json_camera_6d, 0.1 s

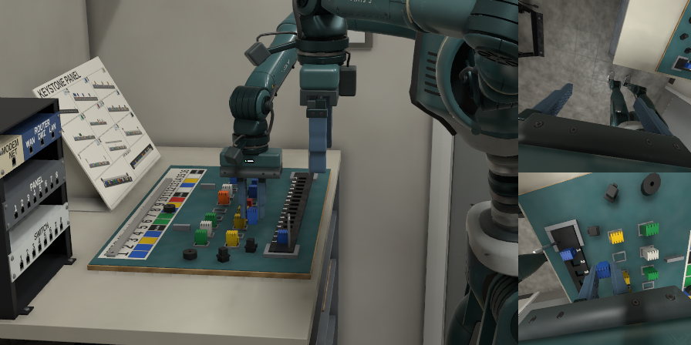R -13 74 1590, 2 96 30, -99 -3 14, 21. L 83 -29 1126, 2 96 30, 14 -30 95, 110. Base. Camera 1487, -2 -96 -30
{"right": {"position": [-0.013, 0.074, 1.590], "rotation": [-0.139, 0.295, -0.945, -0.990, -0.027, 0.137], "gripper": 0.021}, "left": {"position": [0.083, -0.029, 1.126], "rotation": [-0.990, -0.025, 0.138, 0.139, -0.295, 0.945], "gripper": 0.110}, "base": [0.000, 0.000, 0.000]}

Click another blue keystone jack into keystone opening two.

{"right": {"position": [0.028, 0.085, 1.582], "rotation": [-0.139, 0.294, -0.946, -0.990, -0.019, 0.140], "gripper": 0.000}, "left": {"position": [0.083, -0.029, 1.126], "rotation": [-0.990, -0.025, 0.138, 0.139, -0.295, 0.945], "gripper": 0.110}, "base": [0.000, 0.000, 0.000]}
